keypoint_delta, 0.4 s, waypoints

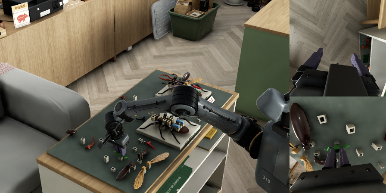R -84 1213 1444, 14 96 23, -84 -1 54, 15. L 196 1404 930, 0 100 0, -55 0 84, 94. Base. Camera 2110, 1 54 84, 100 -2 0

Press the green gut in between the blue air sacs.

R500481500488500508512500492 L500500500 B500500500
